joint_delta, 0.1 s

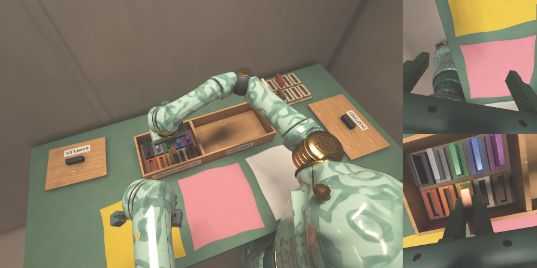R joints 109 55 -91 100 124 -123 152, 537 -345 147, 9 -23 -97, -91 -41 2, 12. L joints 133 4 -102 81 156 -105 106, 475 -32 256, 0 0 -100, 0 -100 0, 110. Torso joints 247. Base. Camera 356 78 870, 8 -54 -84, -99 -9 -4

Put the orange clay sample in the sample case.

R477418508407464525475497 B500500500
